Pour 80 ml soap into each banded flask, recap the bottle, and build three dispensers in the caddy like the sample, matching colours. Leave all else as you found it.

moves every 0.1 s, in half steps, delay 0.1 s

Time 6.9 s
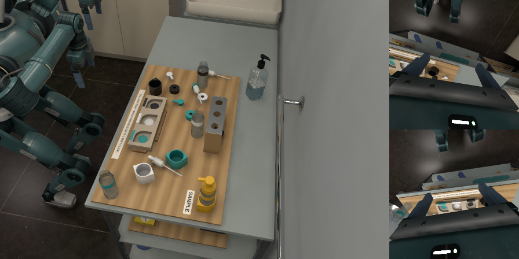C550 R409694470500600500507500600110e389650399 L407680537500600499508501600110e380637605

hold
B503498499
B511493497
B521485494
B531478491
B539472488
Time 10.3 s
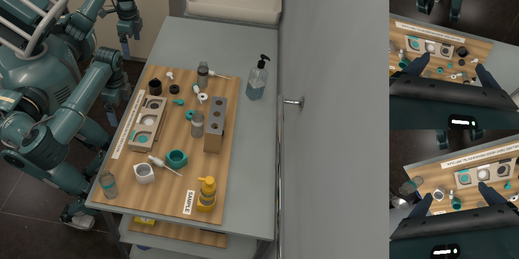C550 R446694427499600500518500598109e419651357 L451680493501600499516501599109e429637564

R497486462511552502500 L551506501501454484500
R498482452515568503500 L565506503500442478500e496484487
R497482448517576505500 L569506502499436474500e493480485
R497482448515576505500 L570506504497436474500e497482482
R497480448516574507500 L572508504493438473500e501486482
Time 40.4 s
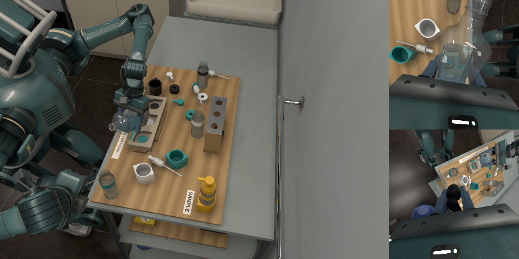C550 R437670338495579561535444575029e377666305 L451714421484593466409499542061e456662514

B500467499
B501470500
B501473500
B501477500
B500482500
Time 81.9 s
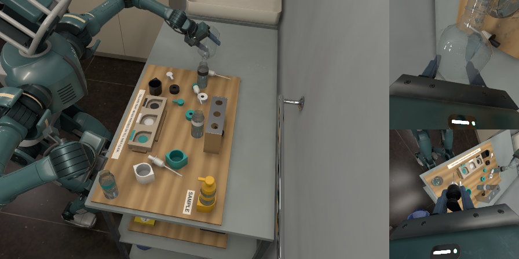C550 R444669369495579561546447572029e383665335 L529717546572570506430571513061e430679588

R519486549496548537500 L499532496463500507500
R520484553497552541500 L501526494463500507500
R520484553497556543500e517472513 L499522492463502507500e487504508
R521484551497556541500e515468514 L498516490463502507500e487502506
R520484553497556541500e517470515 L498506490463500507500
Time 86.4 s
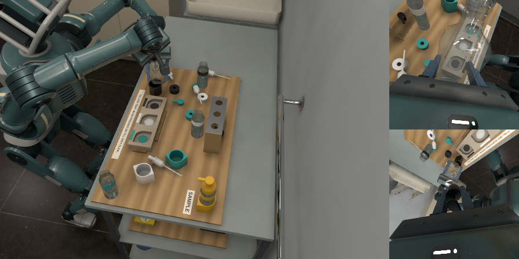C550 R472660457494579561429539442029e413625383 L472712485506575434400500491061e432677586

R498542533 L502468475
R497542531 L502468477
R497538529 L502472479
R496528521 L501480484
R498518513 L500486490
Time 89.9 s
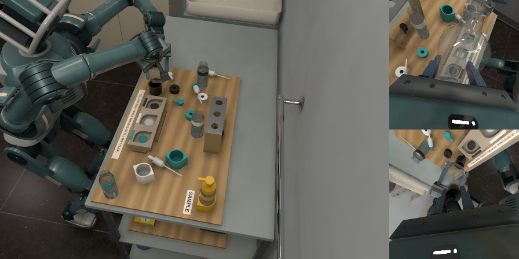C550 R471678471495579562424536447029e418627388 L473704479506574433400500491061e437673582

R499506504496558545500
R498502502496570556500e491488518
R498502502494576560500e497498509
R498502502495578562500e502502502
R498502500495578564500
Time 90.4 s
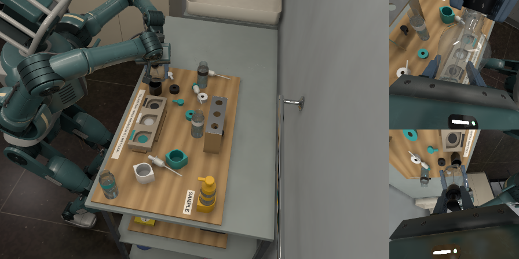C550 R472678472496579561401490506029e416625392 L472704479506574433400500492061e437673582

R498502500495578564500
R496502501495578564500
R496502501495574562500
R496502501495564554500
R494502501495550543540
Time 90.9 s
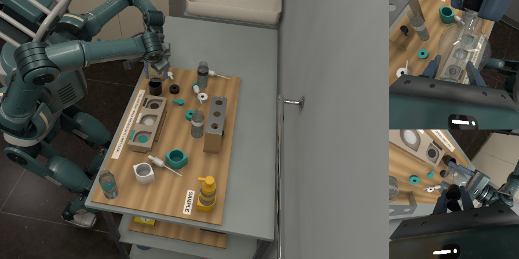C550 R472678472496579561444447564029e412620399 L472703479506574433400500492061e437673582

R494500499498528525540
R496498499499504508540
R500496498502480487540
R500498500503460471500
R498500500502442455500
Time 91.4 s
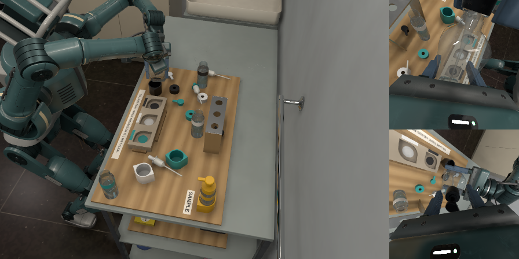C550 R472678472494579561443447563066e413621398 L473703479506574433400500491061e437672582

R498498500504428444500
R498498500506422440500
R500500500506420440500
R498500500504422440500
R498500500506422440500
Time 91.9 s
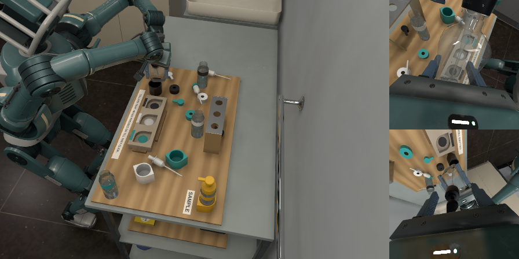C550 R471678472494579561400492501079e418626390 L473703479506574433400500491061e437673582

R498500500506422440500
R498502498506422440500
R498502500506422440500
R500500500505420438500e517524481
R500500498505422438500
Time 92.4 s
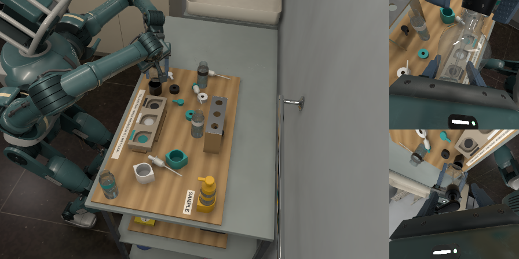C550 R471678472494579561436544437079e423634383 L473703479506574433400500491061e437672582

R500500498506422440500
R500502498504422440500
R502502500506422440500
R500502500506422440500
R500502500506422440500
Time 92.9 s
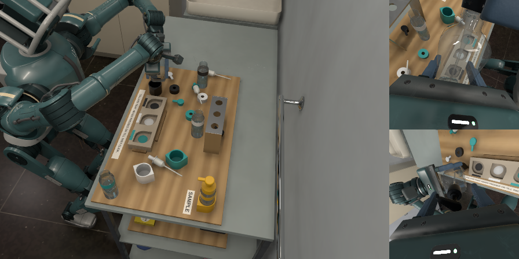C550 R471678471494579561524561424079e428643378 L473703479506574433400500491061e437672582

R500500500506422440500e513526494
R502500500505422438500
R502500500505422438500
R502500500506424440500
R502502500504434451500
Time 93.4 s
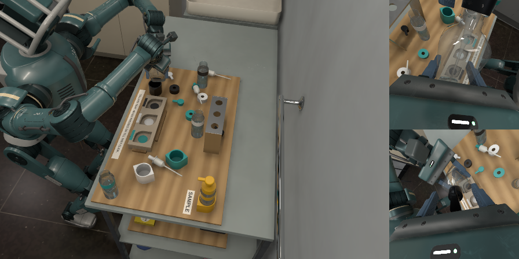C550 R471678471494579561592529472079e433651377 L473703479506574433400500491061e437673582

R500500500503448461500
R498500500502472477500
hold
R500500500500498500500
hold
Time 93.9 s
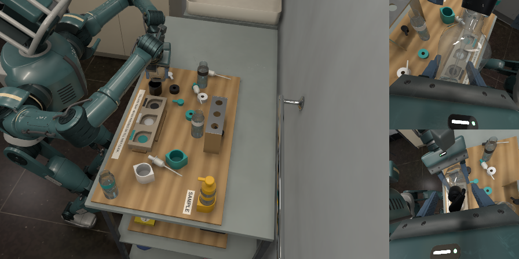C550 R471678471494579561599511496079e434653377 L473703479506574433400500491061e437673582

hold
hold
hold
hold
R500500500500500500460
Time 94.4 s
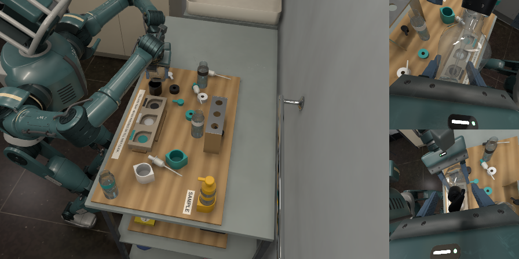C550 R471679471493579561599511496079e434653377 L473703479506574433400500491061e437673582

R500500500500500500460
R500500500500500500460
R500500500500500500460
R500500500500500500460
R500500500500500500460
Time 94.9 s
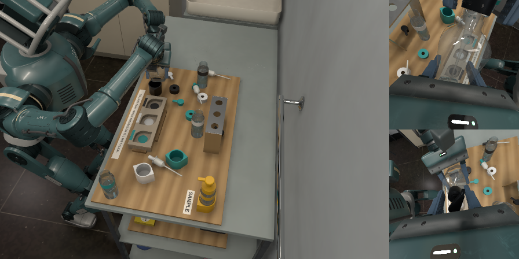C550 R471678471493579561599511497037e434653377 L473703479506574433400500491061e437673582

R500500500500500500463
hold
R498500500499508506500
R498500500498526521500
R496500501496546535500
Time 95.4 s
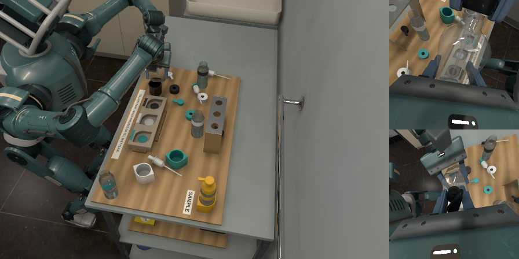C550 R472679471494579561598517488029e434653377 L473703479506574433400500492061e437673582

R496500501496564549500e484468503
R496500501496574560500
R496500501495578562500
R496500501493578562500
R494500501493578564500
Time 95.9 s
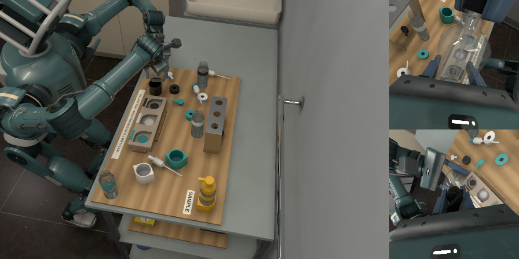C550 R471679471495579562550556433029e429645378 L472703479506574433400501492061e437673582

R494498501495578564500
R496498501495578564500
R496498503495578564500e481464518
R496498503495578564500
R494498503495578564500
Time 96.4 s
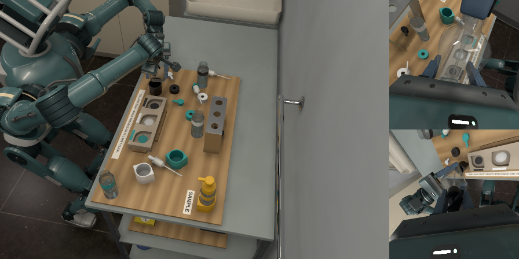C550 R471678471495578562460555427029e424636381 L472703479506574433400501492061e437673582

R496498503495578564500
R496498503493578564500
R496498503493578564500
R496498503495578564500
R498500500495578564500e478470534
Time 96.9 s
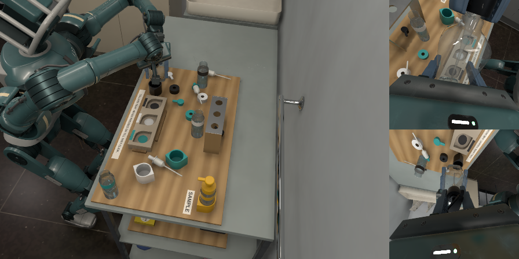C550 R472678472496579562403511480029e420629387 L472703479506574433400500492061e437673582

R498500500495578564500
R498498502493578564500
R498498500493578564500
R498500500495578566500
R496500501497574562500
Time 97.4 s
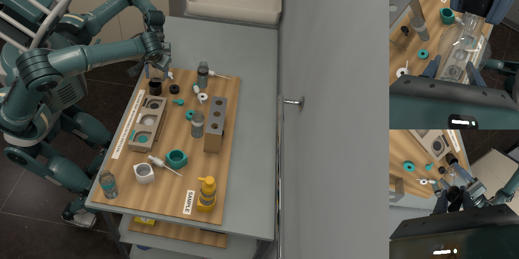C550 R472678472496579561424458549029e414622396 L473703479506574433400499491061e437673582

R496498501497562551500
R496498501496544537540
R498498500500520520540
R500500500499504508540
R500502498500500502538
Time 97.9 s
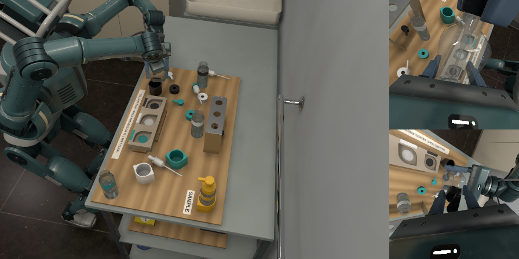C550 R472678472494579561459443571051e412620400 L473703479506574433400500491061e437673582

hold
hold
hold
hold
R500500500501492496500
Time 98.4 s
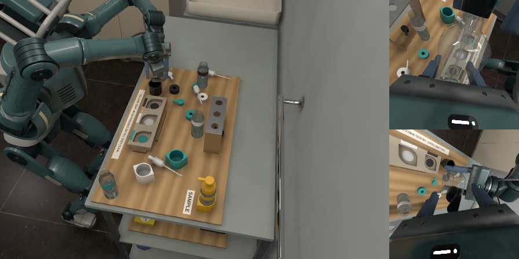C550 R472678472494579561459443571080e412620400 L473703479506574433400500491061e437673582

R500500502500472480500
R498498502502452463500
R498498500505432448500
R498500500505420438500
R500500500505416436500
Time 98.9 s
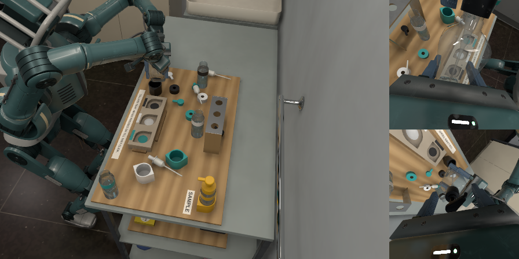C550 R471678472494579561414465537080e415623394 L473703479506574433400500491061e437673582

R498500500505416436500e517520471
R498500500507416436500
R498500500507416434500
R498502498505416436500
R498500498505416436500
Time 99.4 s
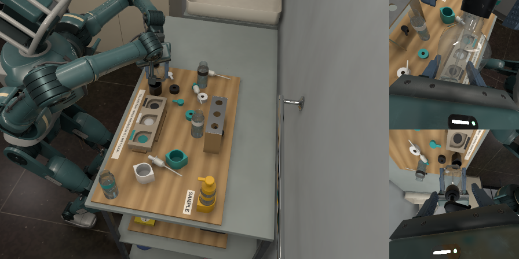C550 R471678472494579561411524461080e421630385 L473703479506574433400500491061e437672582

R500500500505416436500
R500502500505416436500
R500502498507416434500e517530481
R500502498507416434500
R500500500505416436500
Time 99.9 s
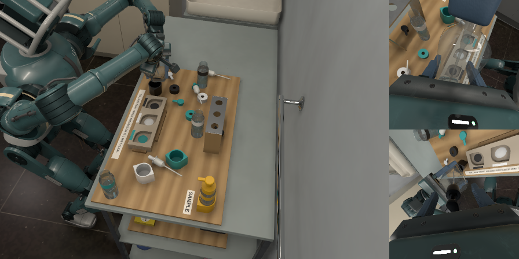C550 R471679471494579561490561421080e426639380 L473703479506574433400500491061e437673582

R500500500505416436500
R502502500507416436500
R502502500507416436500 L500500500
R502500500505416436500e515528495
R500500500505416434500
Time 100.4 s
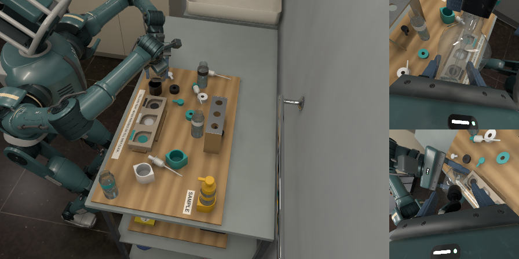C550 R471679471493579561578543454080e432649377 L473703479506574433400500491061e437673582

R500500500507416434500
R502502500507416436500
R502500502505416436500
R501498504505416434500e513522506
R500500502505416434500
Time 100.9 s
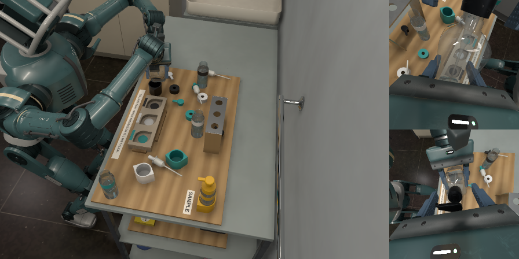C550 R472679471494579561595485529080e436657377 L473703479506574433400500491061e437673582

R500500500505414436500
R500500502507416436500
R501500504505420438500
R500500502503434449500
R500498500504452465460
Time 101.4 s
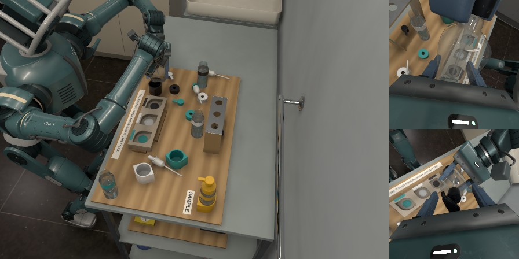C550 R472679472494579561531444577080e439664379 L473703479506574433400500491061e437672582

R500500500503476481460
R500500500501494494460
R500500500500500500460
R500500500498502502460
R500500500500500500460e498492500
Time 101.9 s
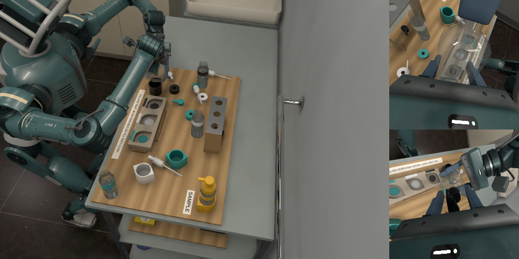C550 R472679471494579561519441579041e440665379 L473703479506574433400500491061e437673582

R500500500500500500460
R500500500500500500467
hold
hold
hold
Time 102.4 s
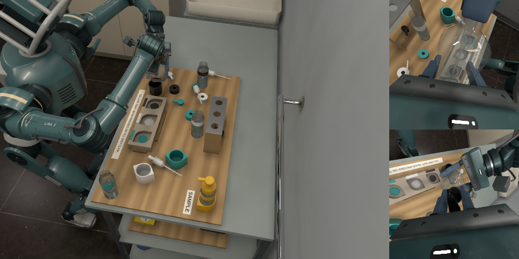C550 R472679471494579561518441579029e439664379 L473703479506574433400500491061e437673582

hold
hold
hold
hold
hold
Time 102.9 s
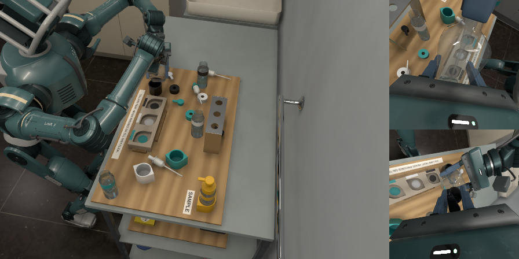C550 R472679471494579560518441579029e439664379 L473703479506574433400500491061e437673582

hold
hold
hold
hold
hold
